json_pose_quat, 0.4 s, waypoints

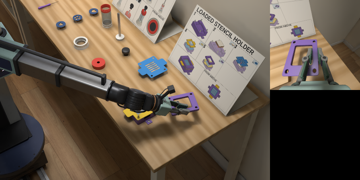R 770 648 870, 34 81 -48, 93 -38 1, 16. Base. Camera 1499 -34 2088, -57 35 -74, 55 84 -2
{"arm": {"position": [0.770, 0.648, 0.870], "rotation": [0.282, -0.712, -0.481, -0.426], "gripper": 0.016}, "base": [0.000, 0.000, 0.000]}

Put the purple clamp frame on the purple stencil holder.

{"arm": {"position": [0.714, 0.590, 0.877], "rotation": [0.234, -0.726, -0.271, -0.586], "gripper": 0.000}}
